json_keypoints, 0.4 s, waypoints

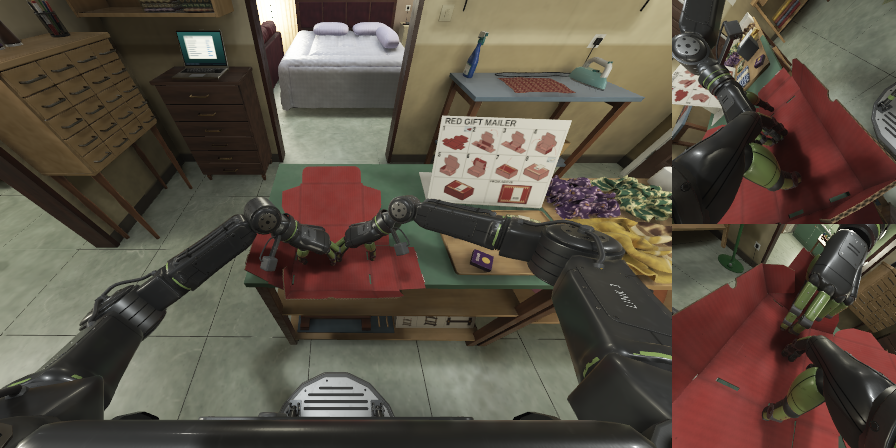R 476 -61 819, 0 1 -100, 3 100 1, 83, tips 16 -2 125, 24 97 125, 6 96 126, -9 40 66, -21 39 59. L 438 53 858, 10 1 -99, -6 100 1, 62, tips 15 -13 126, 23 -90 127, 6 -89 125, -10 -40 65, -21 -39 58. Base. Head 0 49. Camera 102 -1 1400, 66 0 -75, 0 -100 0
{"right": {"points": [475.6, -62.9, 938.9, 474.2, -113.1, 818.2, 477.1, -9.7, 819.6], "thumb": [15.9, -2.1, 125.1], "index": [23.8, 96.7, 125.3], "middle": [6.2, 96.1, 125.8], "ring": [-9.5, 39.9, 65.6], "little": [-21.1, 39.1, 59.5]}, "left": {"points": [426.1, 51.2, 976.9, 436.2, 93.8, 857.9, 440.8, 12.0, 857.2], "thumb": [15.3, -12.7, 125.8], "index": [23.0, -90.1, 126.9], "middle": [6.3, -89.0, 125.3], "ring": [-9.5, -40.1, 64.9], "little": [-21.3, -38.9, 58.3]}, "base": [0.0, 0.0, 0.000], "head": [0.001, 0.852]}

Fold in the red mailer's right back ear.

{"right": {"points": [475.6, -62.1, 938.9, 474.5, -113.1, 818.4, 477.1, -8.6, 819.5], "thumb": [15.5, -3.0, 124.6], "index": [23.7, 96.3, 125.5], "middle": [6.2, 97.0, 125.8], "ring": [-9.5, 39.9, 65.7], "little": [-20.9, 39.1, 59.5]}, "left": {"points": [425.4, 52.6, 930.5, 435.4, 104.2, 811.5, 441.0, 3.9, 810.9], "thumb": [15.0, 0.7, 124.7], "index": [23.4, -94.6, 125.3], "middle": [6.2, -94.1, 125.3], "ring": [-9.6, -40.3, 65.8], "little": [-21.3, -39.0, 59.9]}, "base": [-0.1, 0.0, 0.000], "head": [-0.010, 0.851]}
